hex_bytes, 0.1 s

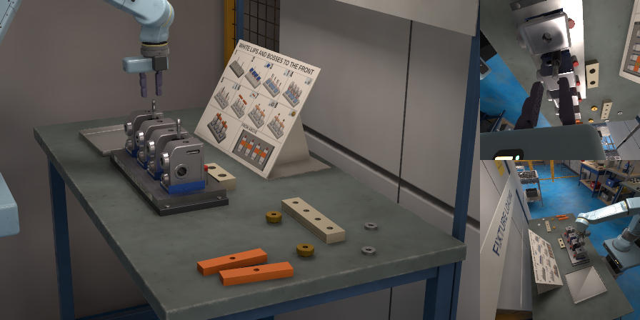R -205 500 1917, 1 100 0, 91 0 41, 26. Base. Camera 707, 0 33 94, 100 0 0

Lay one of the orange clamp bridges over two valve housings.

81171A80E800800800A44800800800
